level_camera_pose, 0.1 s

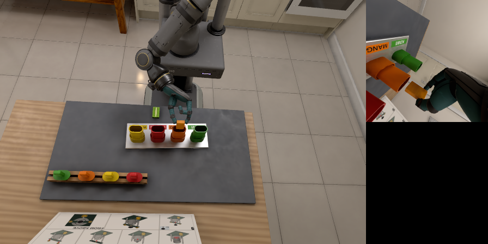R 55 630 312, 2 34 -94, 100 0 2, 12, tips 13 22 104, 13 57 105, 5 37 59. Base. Camera 782, 9 90 44, 100 -10 0
R514657328502534406600500502012t500500500i500500500m500500500 B500500500

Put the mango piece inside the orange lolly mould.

R514659328508533406600501509000t500503499i500497499m500500501
